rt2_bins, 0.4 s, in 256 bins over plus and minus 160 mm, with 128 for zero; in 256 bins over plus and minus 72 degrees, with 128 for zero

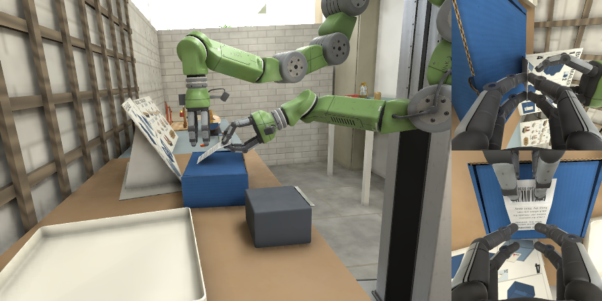R 570 16 946, 1 0 -100, 0 100 0, 26, tips 19 -21 147, 18 21 146, -18 20 146, -18 -21 146. L 493 18 935, 93 1 -37, 37 0 93, 0, tips 18 7 145, 18 -5 145, -18 -4 146, -18 7 146. Base. Camera 486 837 1112, 1 -97 -24, -100 0 -5

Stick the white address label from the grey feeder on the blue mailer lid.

0 121 130 111 128 128 128 203 128 128 128 128 128 128 128 128 128 128 128 128 125 128 115 128 148 128 254 128 128 128 128 128 128 128 128 128 128 128 128 128 128 128
